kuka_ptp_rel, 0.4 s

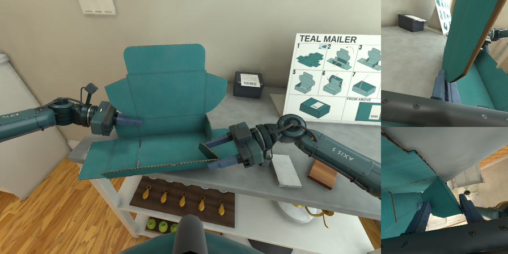R joints 42 49 -52 109 -59 56 -66, 393 -53 53, -11 93 -35, -99 -12 0, 58. L joints 79 58 -98 84 -10 53 -99, 515 164 69, 11 -96 -26, -99 -12 3, 3. Torso joints 332. Base. Head 0 42. Camera 113 0 407, 74 0 -67, 0 -100 0

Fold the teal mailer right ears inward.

R: PTP_REL {A1 0.48, A2 1.89, A3 1.58, A4 -4.10, A5 4.14, A6 4.18, A7 -4.32}
R: GRIP(58.2)
L: PTP_REL {A1 -0.01, A2 0.06, A3 0.01, A4 0.03, A5 0.01, A6 0.03, A7 -0.03}
L: GRIP(0.1)
